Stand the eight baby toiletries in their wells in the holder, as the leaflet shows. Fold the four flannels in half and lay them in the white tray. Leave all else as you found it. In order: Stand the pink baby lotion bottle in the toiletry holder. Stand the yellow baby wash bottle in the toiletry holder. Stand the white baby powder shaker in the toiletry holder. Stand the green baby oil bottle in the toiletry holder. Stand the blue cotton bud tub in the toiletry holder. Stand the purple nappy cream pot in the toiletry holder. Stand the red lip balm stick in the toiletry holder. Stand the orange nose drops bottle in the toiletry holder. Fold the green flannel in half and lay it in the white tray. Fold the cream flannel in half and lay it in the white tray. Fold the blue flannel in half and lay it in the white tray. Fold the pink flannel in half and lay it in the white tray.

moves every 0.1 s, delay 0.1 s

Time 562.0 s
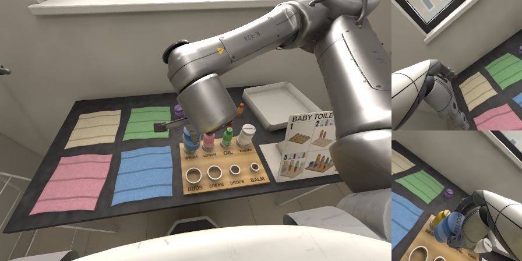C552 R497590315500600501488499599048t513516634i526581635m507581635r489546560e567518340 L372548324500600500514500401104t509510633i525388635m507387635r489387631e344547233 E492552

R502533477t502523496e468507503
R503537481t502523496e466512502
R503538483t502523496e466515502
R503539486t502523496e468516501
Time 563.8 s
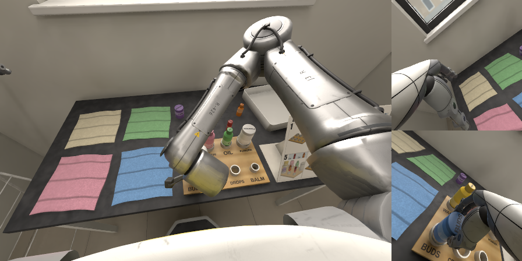C552 R498623304500600500487500599048t513516634i526581635m507581636r489546560e545536342 L372548324500600500514500401104t509510633i525388635m507387635r489387631e345547233 E492552

Rt502523496
Rt502523496
Rt502523496
R501501499t502523496
R502502500t502523496
R502503500t502523496
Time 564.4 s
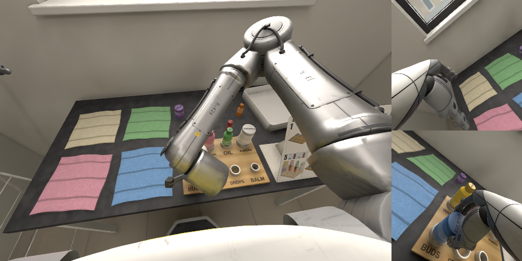C552 R498623304500600500487500599048t513516634i526581635m507581636r489546560e545536342 L372548324500600500514500401104t509510633i525388635m507387635r489387631e345547233 E492552

R502504499t502523496
R501505499t502523496
R501505499t502523496
R501504499t502523496i498489498
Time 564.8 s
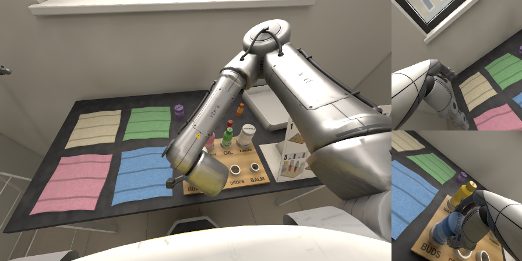C552 R499626305500600500487500599048t513516634i526581635m507581636r489546560e545538342 L372548324500600500514500401104t509510633i525388635m507387635r489387631e345547233 E492552

R501504499t502523496
R501505499t502523496
R501505499t502523496
R501504499t502523496
